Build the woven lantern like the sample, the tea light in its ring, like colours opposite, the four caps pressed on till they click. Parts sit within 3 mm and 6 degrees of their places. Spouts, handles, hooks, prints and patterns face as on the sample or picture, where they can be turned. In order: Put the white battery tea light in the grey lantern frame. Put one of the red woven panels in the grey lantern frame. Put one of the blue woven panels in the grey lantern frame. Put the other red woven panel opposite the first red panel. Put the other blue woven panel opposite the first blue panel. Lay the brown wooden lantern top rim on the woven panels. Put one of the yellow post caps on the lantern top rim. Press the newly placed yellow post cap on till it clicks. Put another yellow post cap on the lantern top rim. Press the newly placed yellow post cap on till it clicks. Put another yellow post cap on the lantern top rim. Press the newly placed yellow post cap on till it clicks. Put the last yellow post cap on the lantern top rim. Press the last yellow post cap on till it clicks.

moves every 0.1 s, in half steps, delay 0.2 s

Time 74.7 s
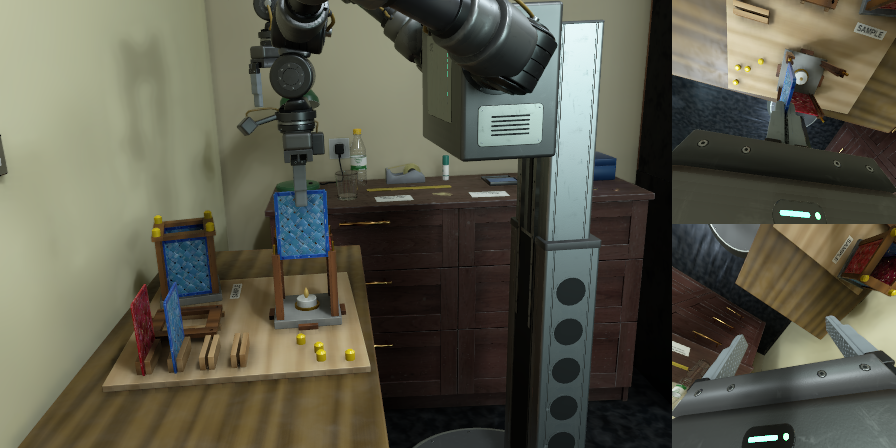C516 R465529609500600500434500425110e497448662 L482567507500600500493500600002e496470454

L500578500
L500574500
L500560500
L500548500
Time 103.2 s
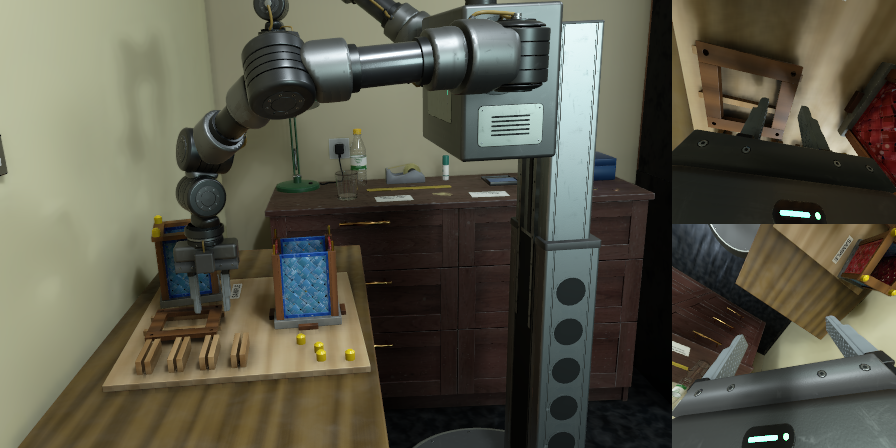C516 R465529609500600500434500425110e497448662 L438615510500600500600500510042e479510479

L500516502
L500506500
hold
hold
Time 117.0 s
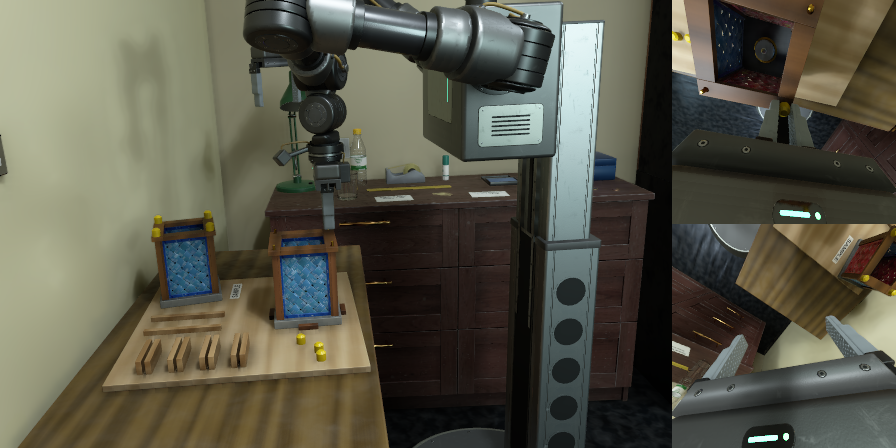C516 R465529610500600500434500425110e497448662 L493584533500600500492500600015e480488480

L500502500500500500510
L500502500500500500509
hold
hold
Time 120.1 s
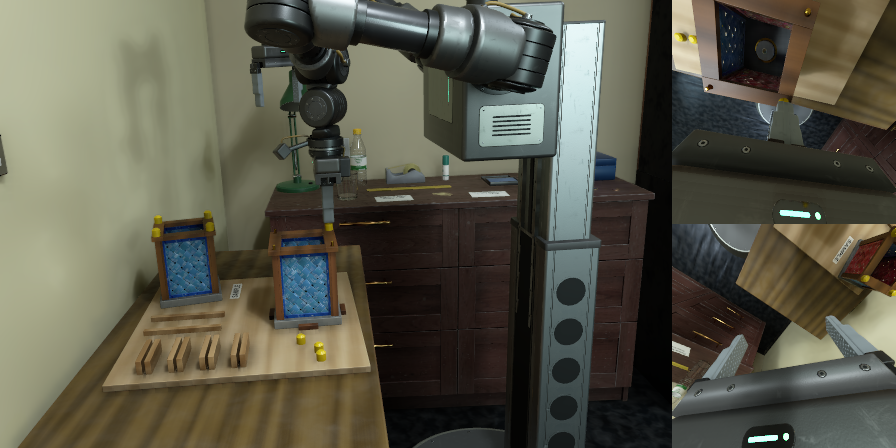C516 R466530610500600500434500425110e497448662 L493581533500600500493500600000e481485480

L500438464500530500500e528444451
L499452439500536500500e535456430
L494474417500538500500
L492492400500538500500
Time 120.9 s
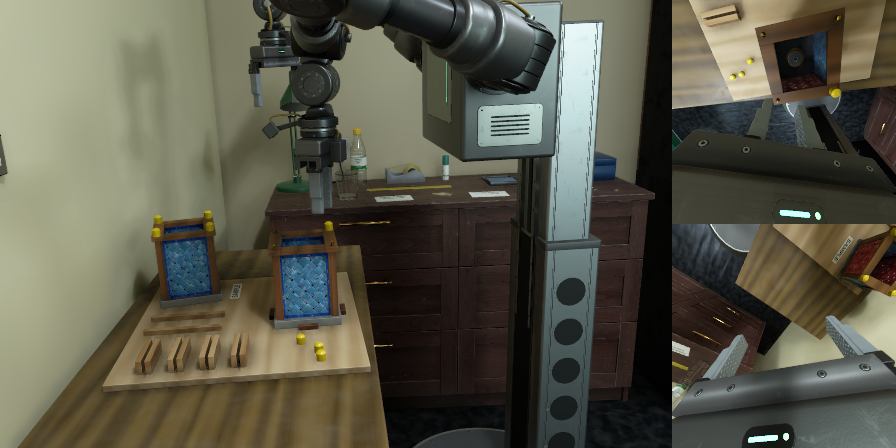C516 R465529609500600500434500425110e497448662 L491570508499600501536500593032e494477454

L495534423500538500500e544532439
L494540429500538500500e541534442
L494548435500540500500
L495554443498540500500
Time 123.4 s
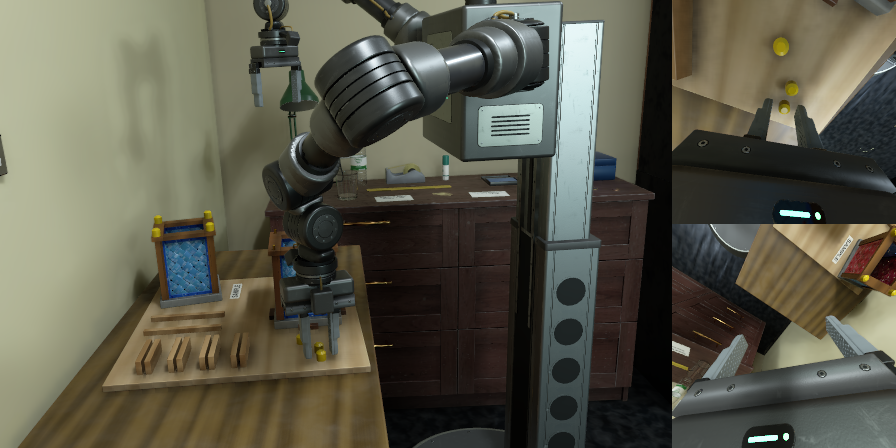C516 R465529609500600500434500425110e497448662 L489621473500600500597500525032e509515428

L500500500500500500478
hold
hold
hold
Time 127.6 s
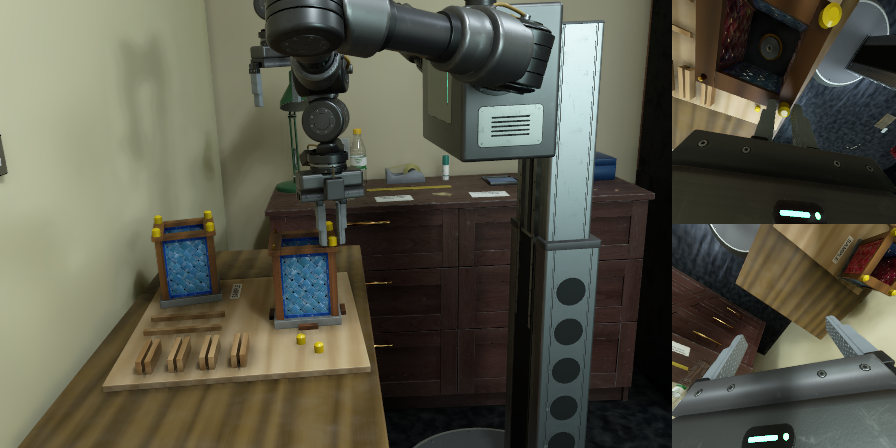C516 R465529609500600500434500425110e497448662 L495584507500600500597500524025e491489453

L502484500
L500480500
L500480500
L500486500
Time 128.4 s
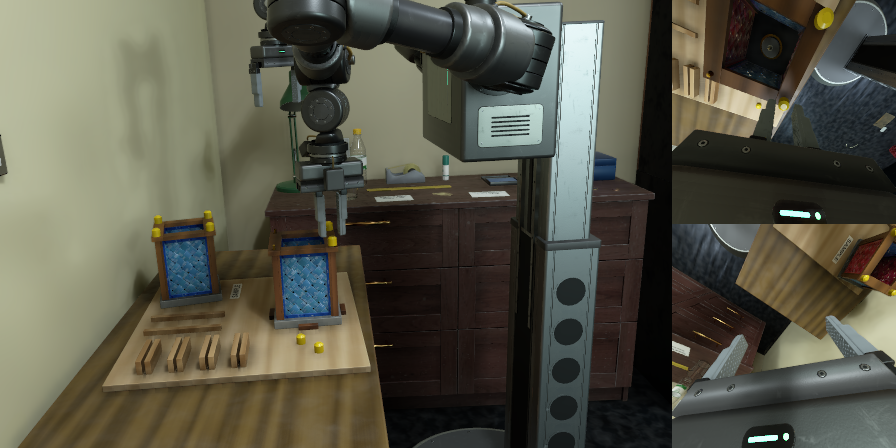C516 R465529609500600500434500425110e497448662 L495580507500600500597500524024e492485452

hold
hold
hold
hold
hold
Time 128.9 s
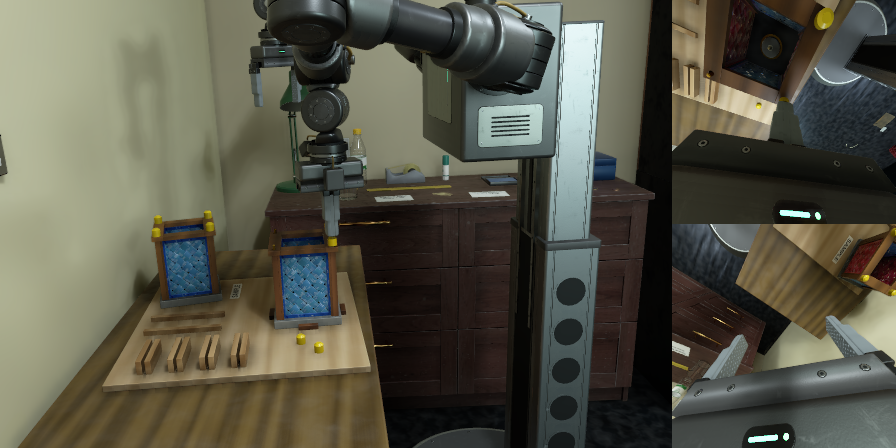C516 R465529609500600500434500425110e497448662 L495580507500600500597500524000e492485452

L500502500
L500508500
L500514500
L500518500
L500522500
L500526500
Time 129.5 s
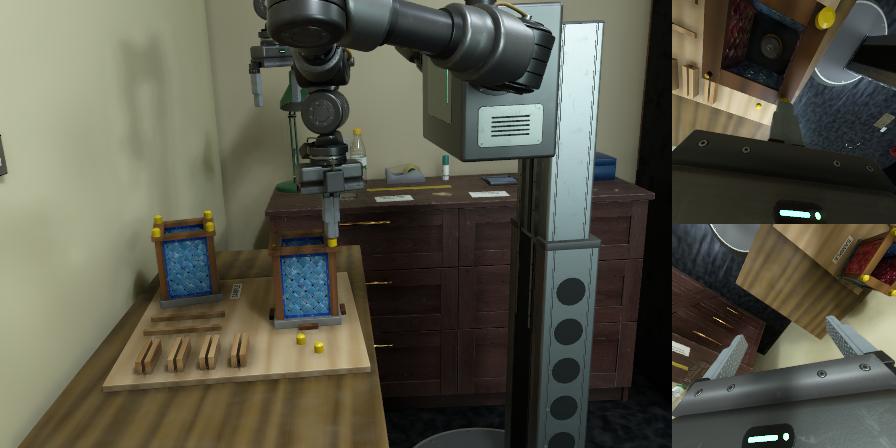C516 R465529609500600500434500425110e497448662 L495581507500600500597500524000e492486453

L500528500
hold
hold
L500518500
L500504500502498498500
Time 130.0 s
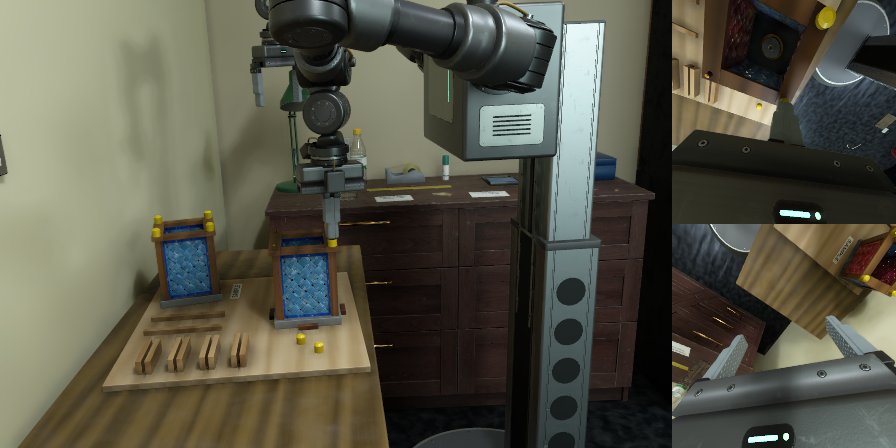C516 R466529610500600500434500425110e497448662 L495581507499600499597501524000e491487453

L500488496502496498500e509482495
L497472488500492500532
L492470467500488500500
L487484442500484500500
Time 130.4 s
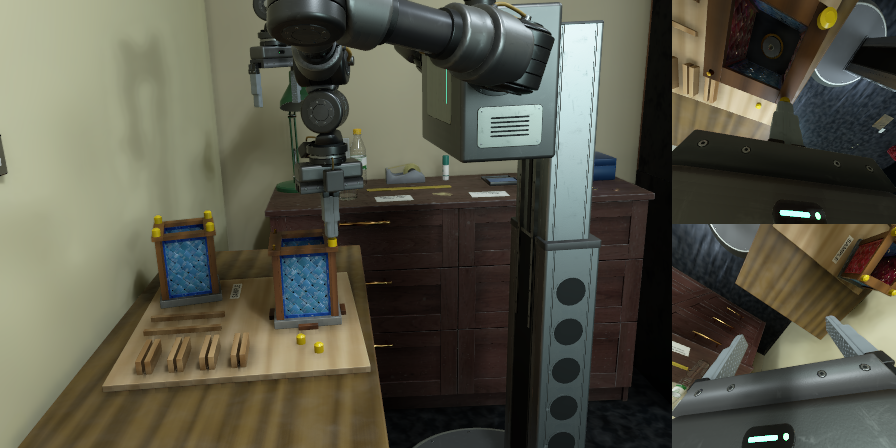C516 R465530609500600500434500425110e497448662 L494578506500600500596500527000e493483452

L479510421500478500500
L476536411500472500500
L477562421500470500500
L483580438500468500500
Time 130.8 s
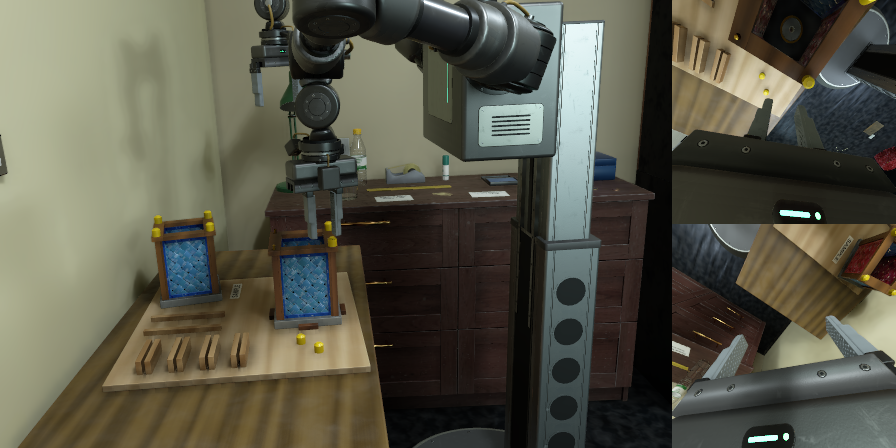C516 R465529609500600500434500425110e497448662 L491579492500600500591500542032e503486437

L489592458500470502500e511566479
L493598473500472502500e501560490
L496594483500476502500e494560501
L497582492500480500500e492558503
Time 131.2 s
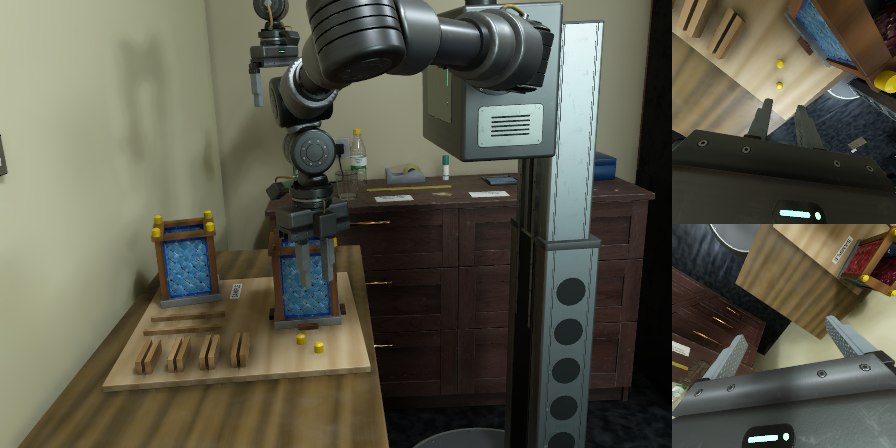C516 R465529609500600500434500425110e497448662 L488595482500600500581500558032e506497431

L498566498500486500500
L498548500500490502500
L500526500500494502500
L502514500
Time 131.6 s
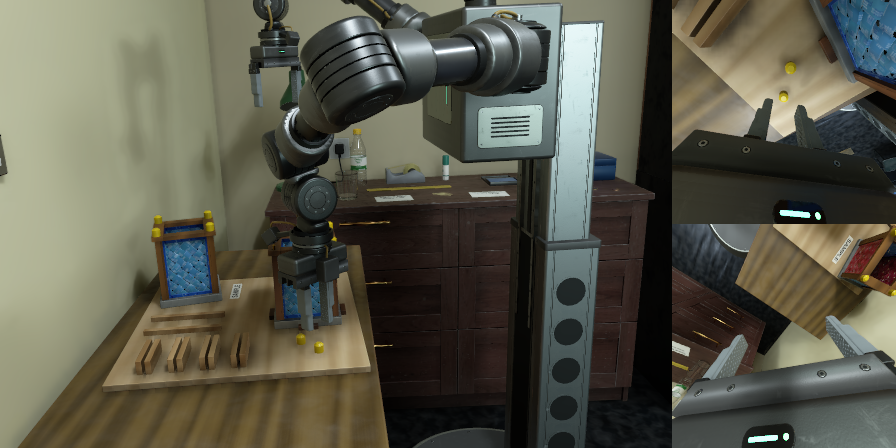C516 R465529609500600500434500425110e497448662 L487612480500600500573500569032e505508432

hold
hold
hold
L500508500
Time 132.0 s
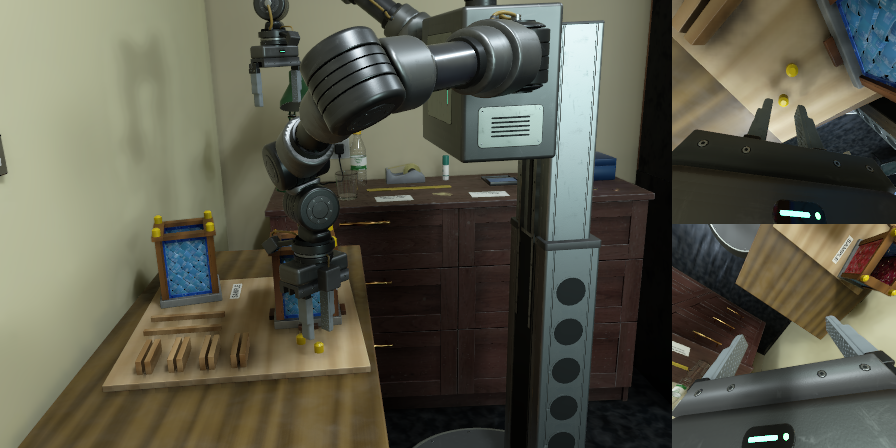C516 R465529609500600500434500425110e497448662 L488614480500600500571500570032e505511432

L500516500
L502526500
L502530500
L502528500
L500518500
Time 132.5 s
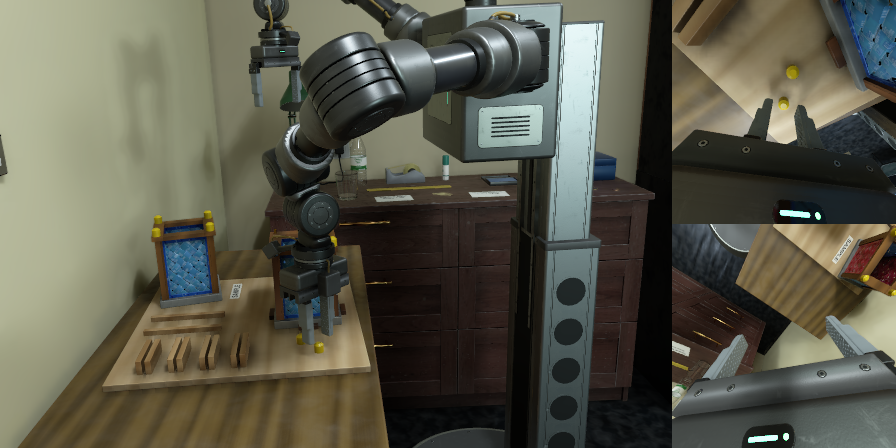C516 R465529609500600500434500425110e497448662 L487617480500600500571500570032e505513433

L500508500
hold
hold
L500500500500500500478
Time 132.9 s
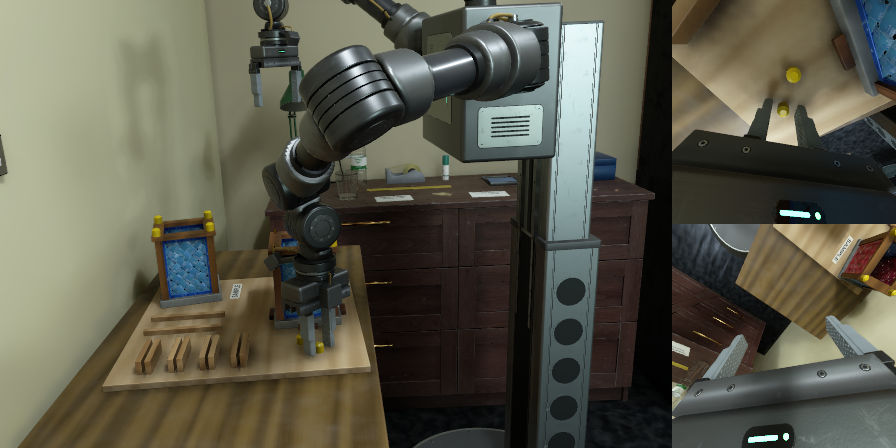C516 R465529609500600500434500425110e497448662 L488622480500600500571500570032e504516433

hold
hold
hold
hold
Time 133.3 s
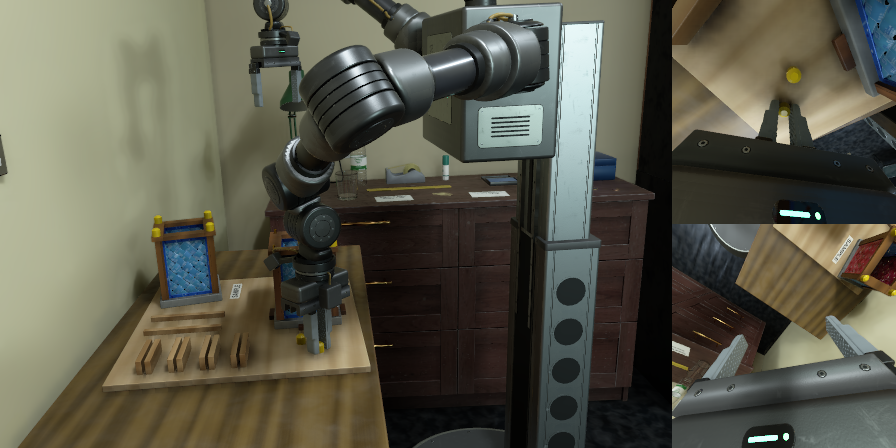C516 R465529609500600500434500425110e497448662 L488622480500600500571500570015e504517433

hold
L500486500
L500470500
L500446502
L500424504
L495406507e502432498
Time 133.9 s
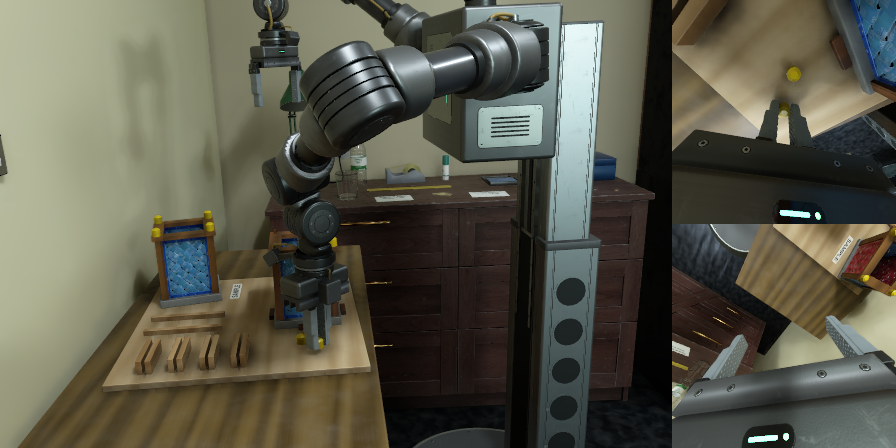C516 R465529609500600500434500425110e497448662 L487619480500600500572500570015e505515433

L493396511e500422502
L486396518
L481398528
L469404543
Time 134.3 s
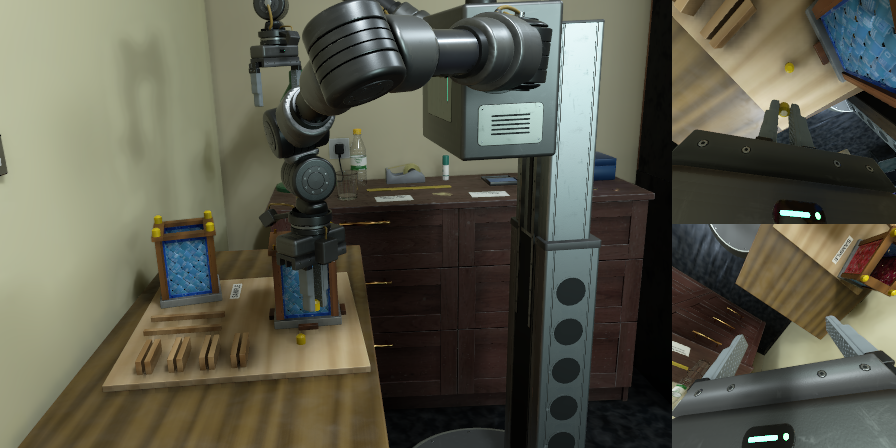C516 R465529609500600500434500425110e497447662 L487600481499600500571500570015e505502432

L461418554
L452440565
L447462572e456464567
L450484567
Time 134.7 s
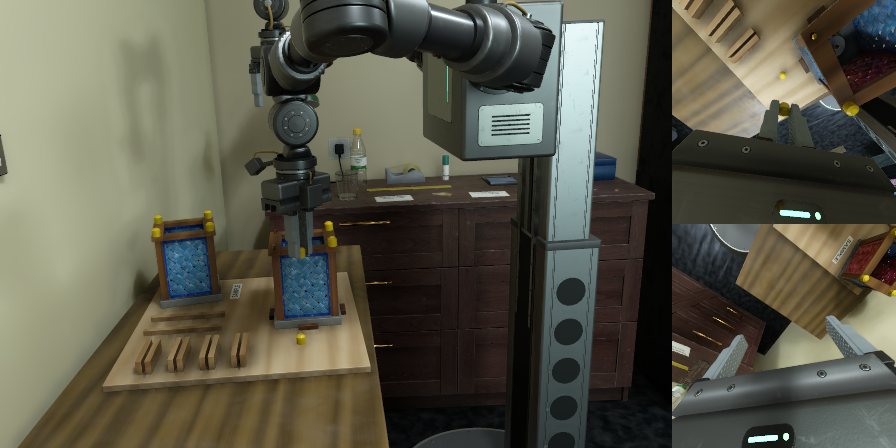C516 R465529609500600500434500425110e497447662 L481580489500600500572500570015e502488438

L459498554
L476510535
L488516519
L495516505
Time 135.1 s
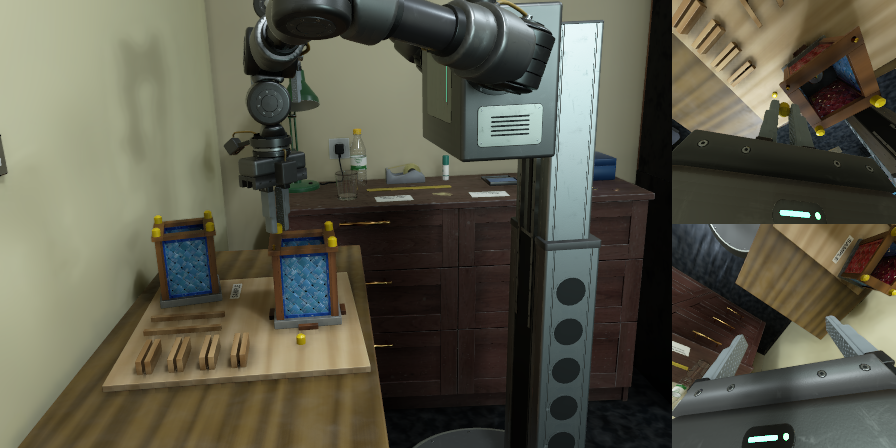C516 R465530610500600500434500425110e497448662 L471576503500600500571500570015e493484451

L498512500
hold
hold
hold
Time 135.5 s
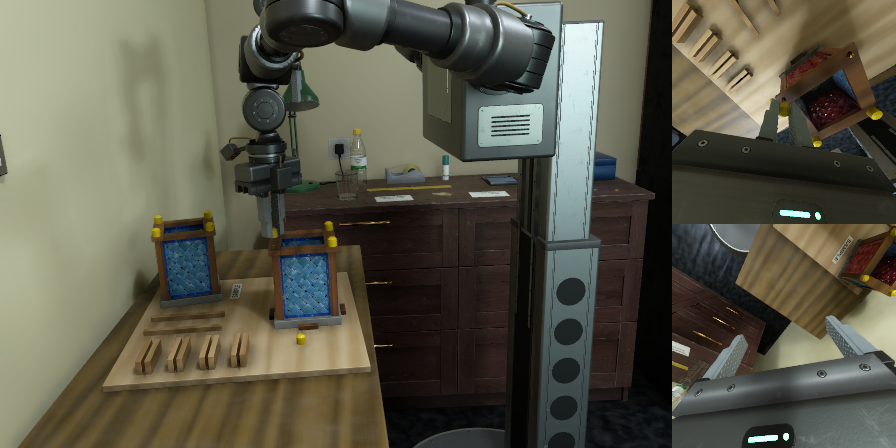C516 R465529609500600500434500425110e497448662 L469579505500600500572500570015e491486454

L500508500
L500516500
L500518500498500500500
L500518500
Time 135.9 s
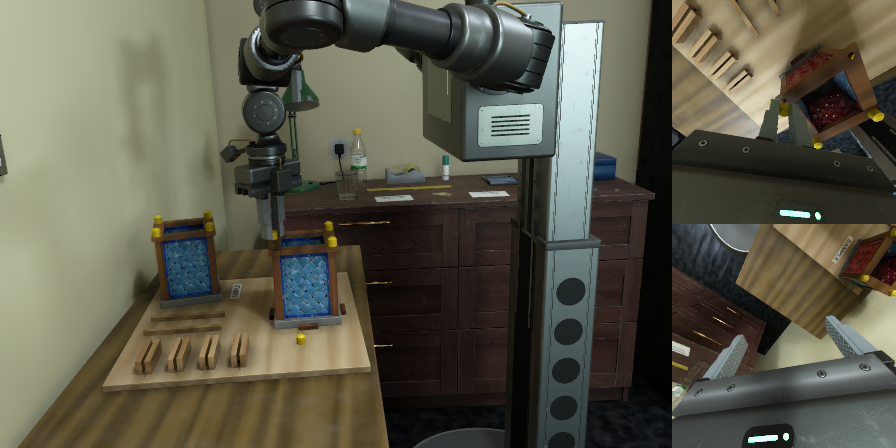C516 R465529609500600500434500425110e497448662 L469580505500600500571500570015e491486454

L500516500
L500514502
hold
L500502500
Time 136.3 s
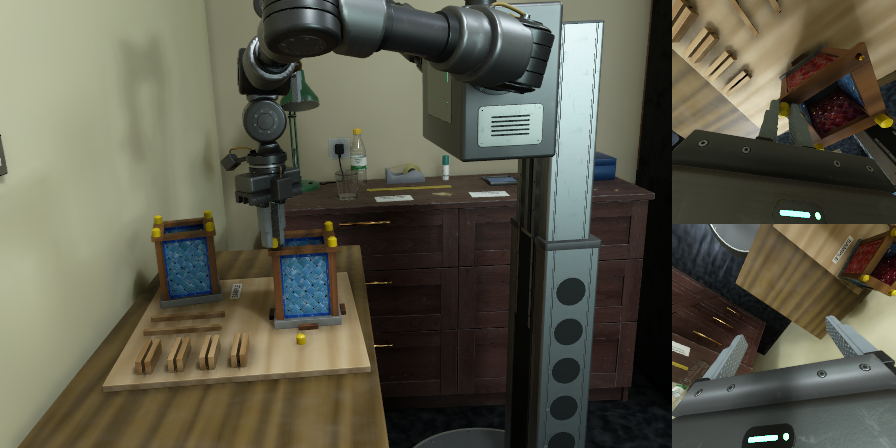C516 R465529610500600500434500425110e497448662 L469583505500600499571501570015e490489455

hold
hold
L500502500500500500510
L500502500500500500509
hold
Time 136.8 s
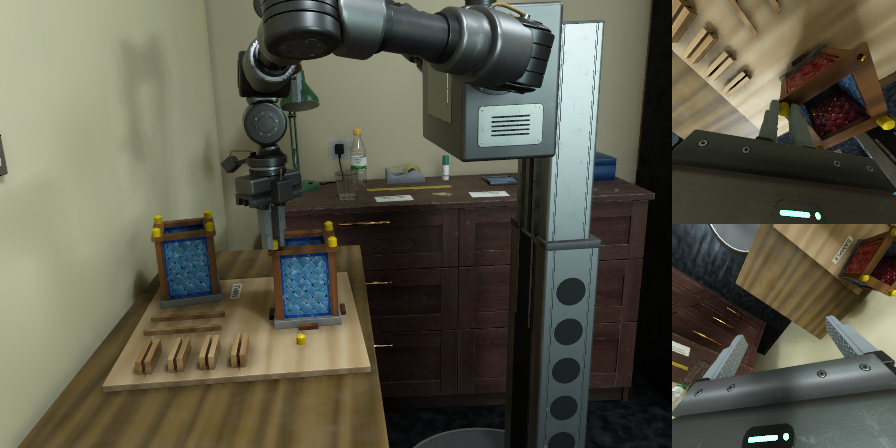C516 R465529609500600500434500425110e497448662 L469584505500600499571501570015e490490455

hold
L500494500
L502484500502500500500
L502478500
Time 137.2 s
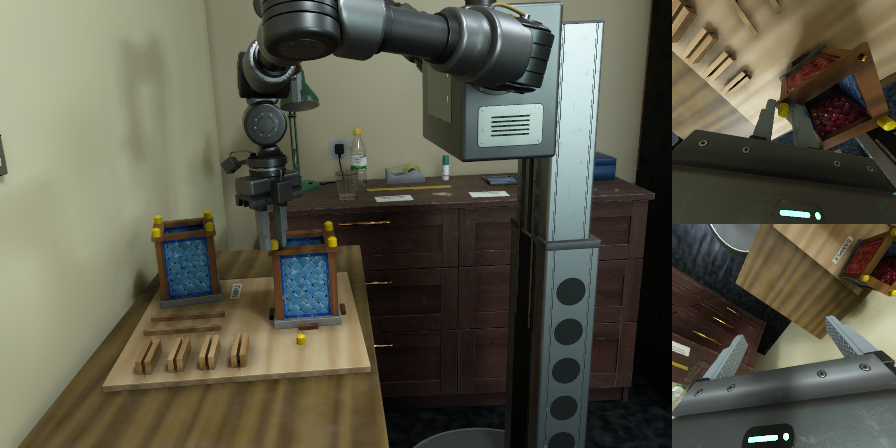C516 R465529609500600500434500425110e497448662 L469584505500600499571501570024e489490455

L502480498
L500486498
L500494500
L500498500
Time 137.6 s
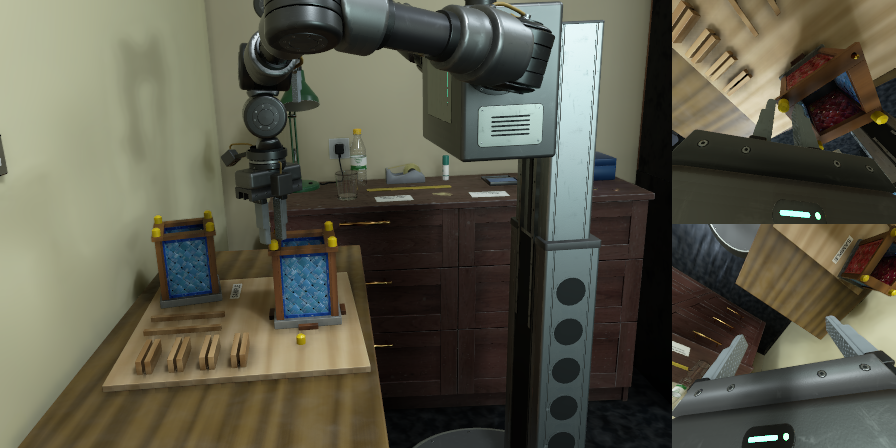C516 R465529609500600500434500425110e497448662 L469581505500600500572500570024e491488454

hold
L500500500500500500476
hold
hold
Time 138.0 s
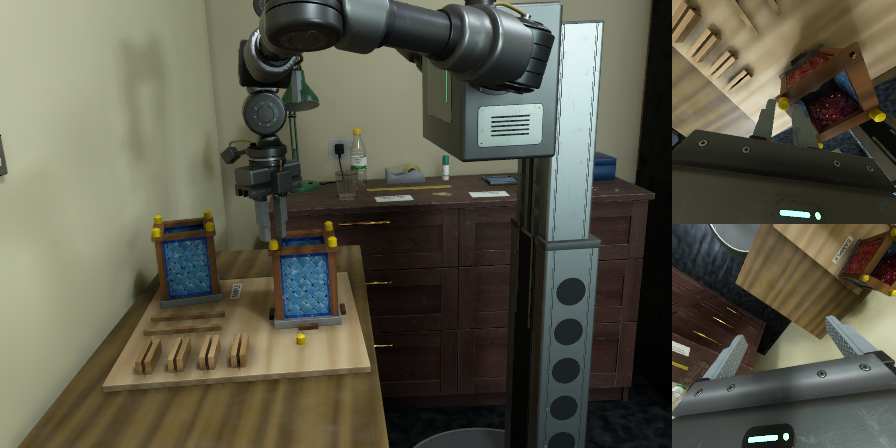C516 R465529609500600500434500425110e497448662 L469580505500600500571500570024e491487454

hold
hold
hold
L500502500
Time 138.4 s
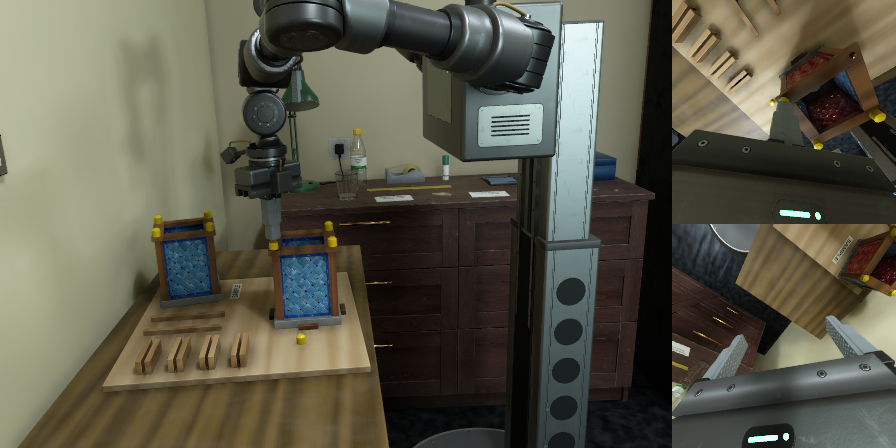C516 R465529609500600500434500425110e497448662 L469580505500600500572500570000e491487454

L500508500
L500514500
L502518500
L502522498
L502526498
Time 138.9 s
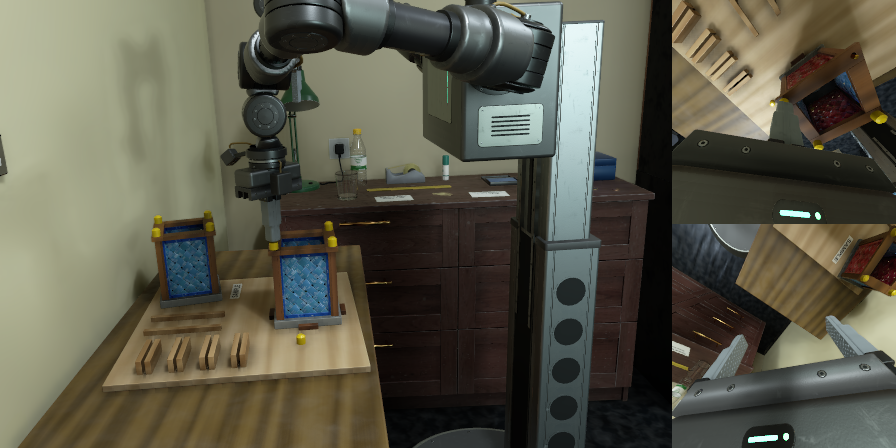C516 R465529609500600500434500425110e497448662 L469581505500600500571500570000e490488454

L502528500
hold
hold
L502516498
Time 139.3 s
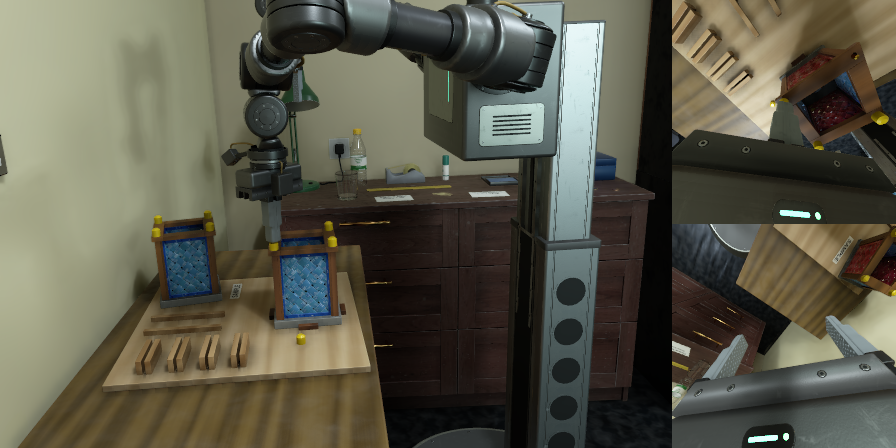C516 R466529610500600500434500425110e497448662 L469581505499600500571501570000e490488454

L502502498
L502490496502500498500
L507480489504500502532
L522484470505500505500
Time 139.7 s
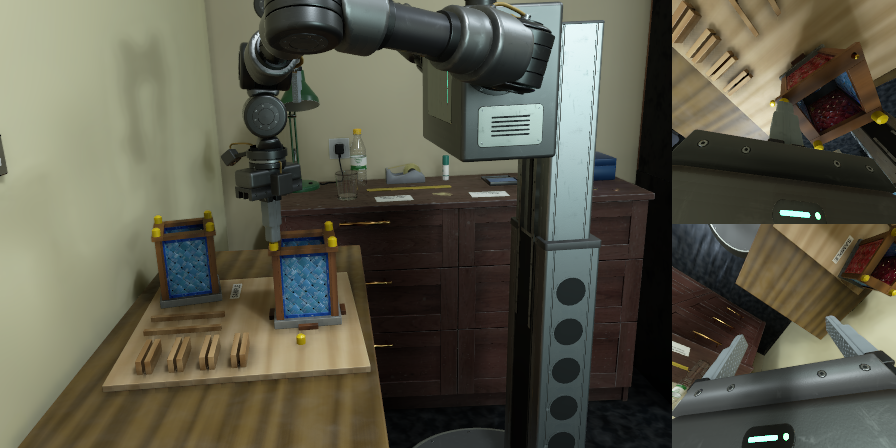C516 R465530610500600500434500425110e497448662 L469581505500600500572500570000e490488454

L536500450507500507500e546500431
L539530440511500511500
L535560442514500514500
L528588455514500514500
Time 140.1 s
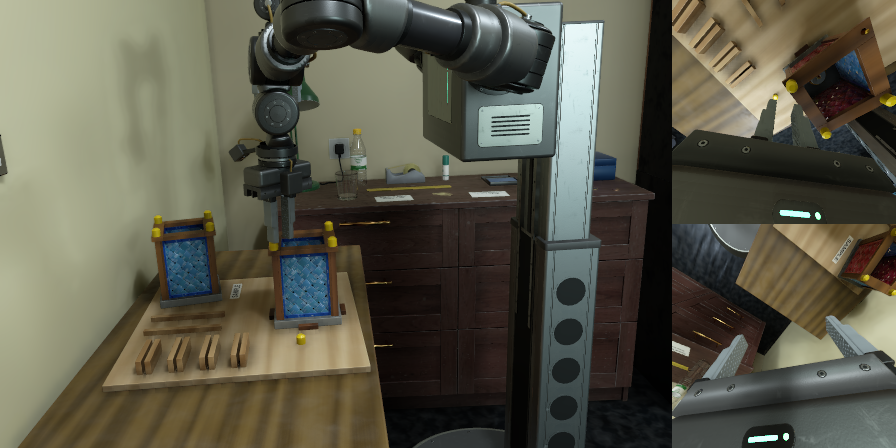C516 R465529610500600500434500425110e497448662 L474579498495600504571500570029e496487445

L518602470514500514500
L510604483513500512500
L505594493511500509500e529570475
L502576498507500509500
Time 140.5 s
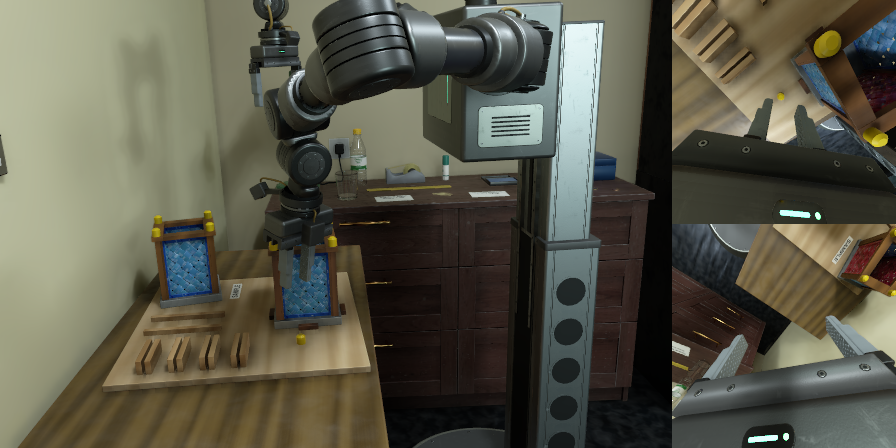C516 R465529609500600500434500425110e497448662 L479598489486598514571500570032e508502429

L500554500505500507500
L498534502503500504500
L498518502
hold
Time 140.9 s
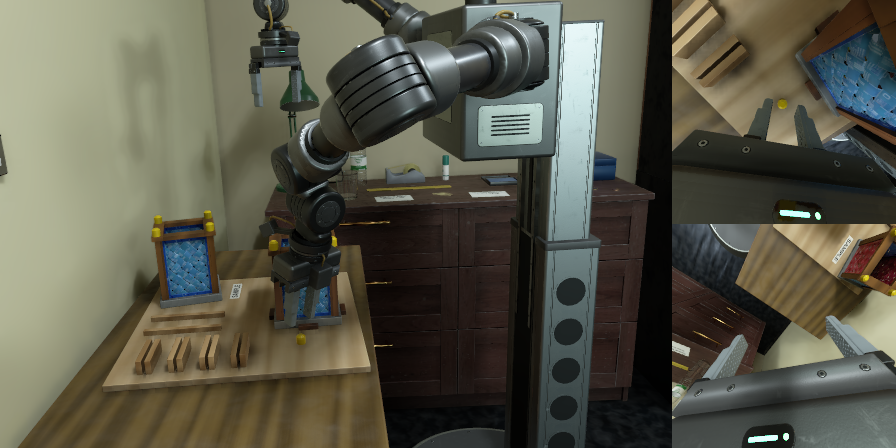C516 R465529609500600500434500425110e497447662 L479613489481596519572500570032e513514426

L500502502
hold
hold
L500506500
L502516500
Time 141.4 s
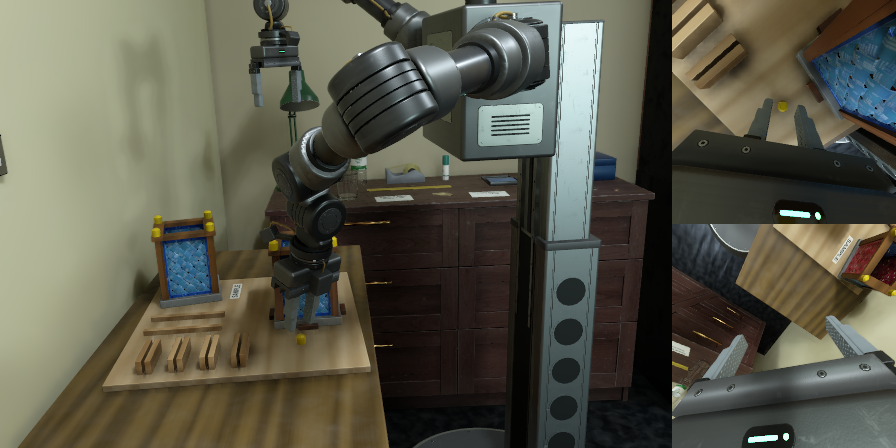C516 R465529609500600500434500425110e497447662 L479614489480596520572500570032e513516425

L502526500
L500532498
L500526498
L500518500
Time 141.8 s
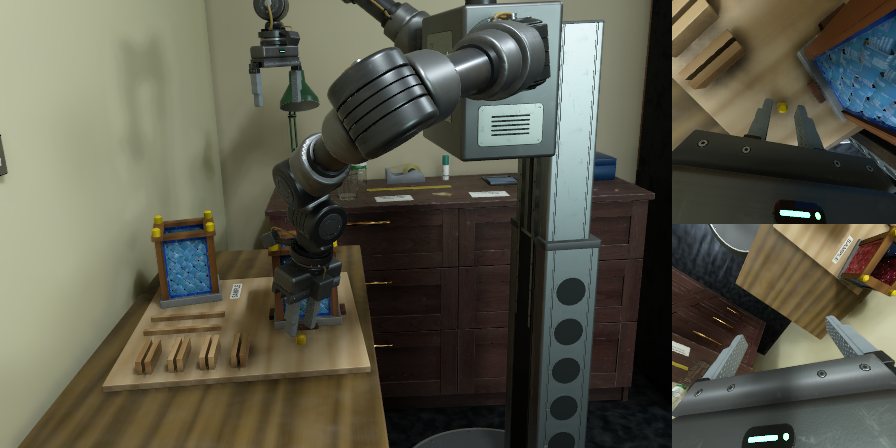C516 R465529609500600500434500425110e497447662 L479617489480596520572500570032e513518426

hold
hold
hold
L500500500500500500478
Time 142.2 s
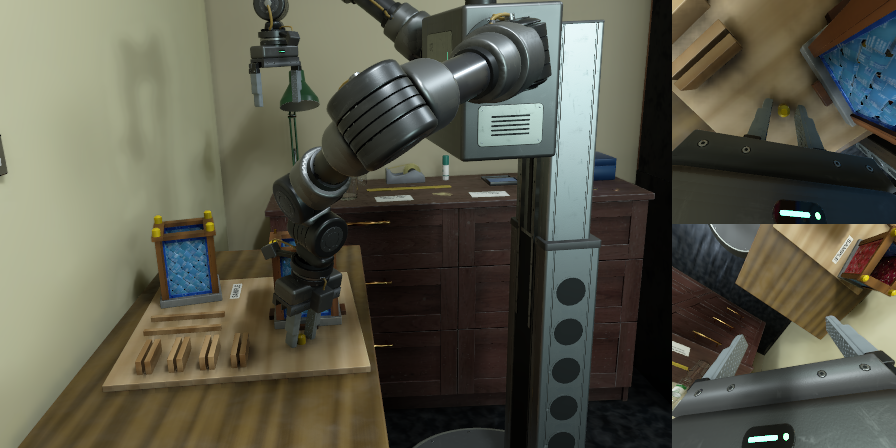C516 R465529609500600500434500425110e497447662 L479621489481596520572500570032e513521426

hold
hold
hold
hold
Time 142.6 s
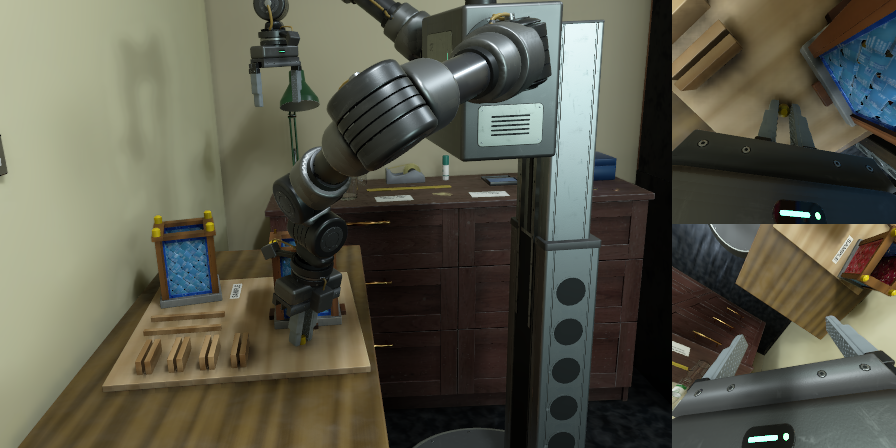C516 R465529609500600500434500425110e497447662 L479621489480596520572500570015e513521426

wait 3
L500486500
L500470500
L500444502
L502422502e501444490
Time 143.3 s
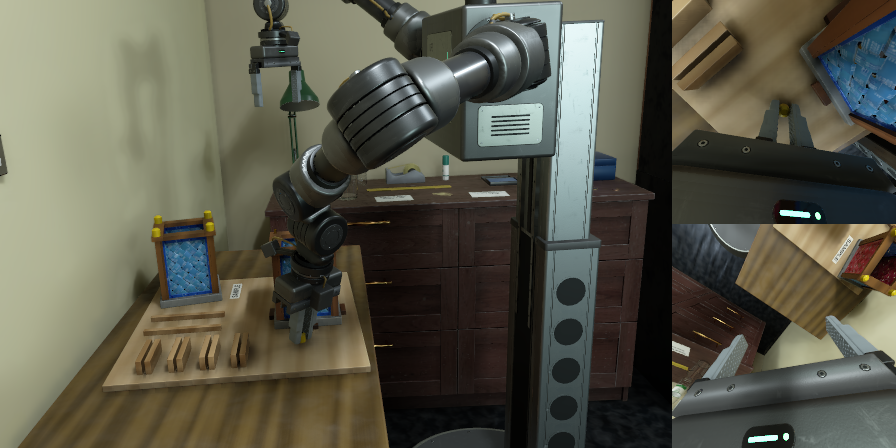C516 R465529609500600500434500425110e497448662 L479619489480596520572500570015e513520426

L499402508
L496394514
L493392521
L490396531
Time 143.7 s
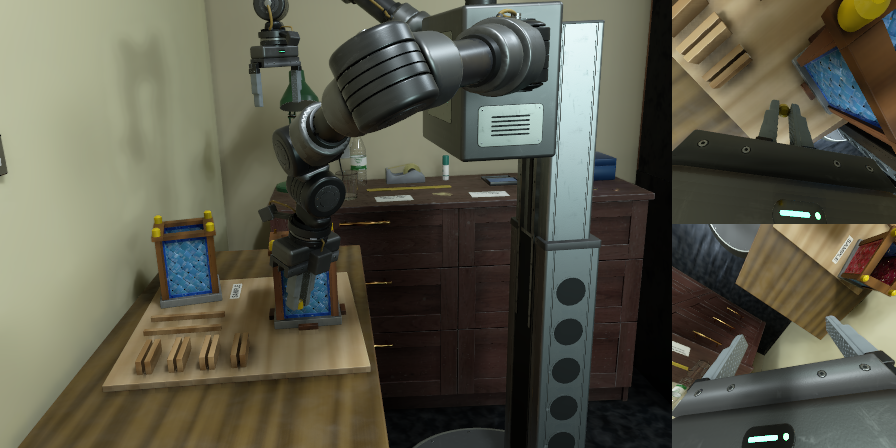C516 R465529609500600500434500425110e497448662 L479602490480596520572500570015e513510425

L486402547e467426536
L483412562
L476432580
L473456595
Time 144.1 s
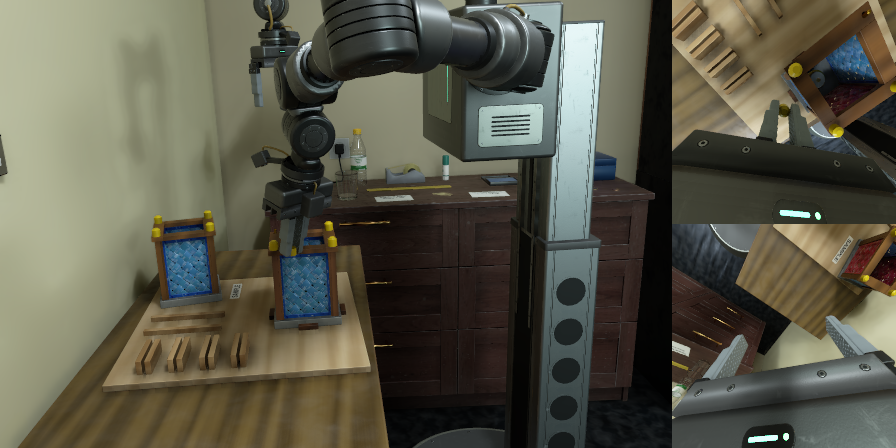C516 R465529609500600500434500425110e497448662 L476579499480596520572501570015e507492431

L470478603
L470494603e434482597
L473504591
L477506576
